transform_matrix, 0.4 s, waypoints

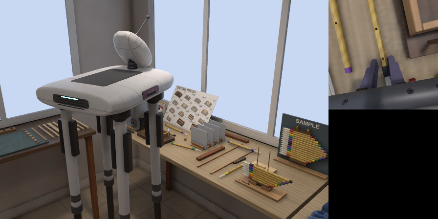R 736 187 803, -12 -32 -94, -93 36 0, 22. Base. Camera -1072 -856 1665, 83 45 -33, 48 -88 -1
matrix: -0.339 -0.933 -0.118 0.736 -0.877 0.359 -0.319 0.187 0.340 -0.005 -0.940 0.803; gripper: 0.022
base: 0.000 0.000 0.000

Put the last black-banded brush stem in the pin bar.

matrix: -0.339 -0.933 -0.117 0.736 -0.877 0.359 -0.319 0.188 0.339 -0.005 -0.941 0.795; gripper: 0.000
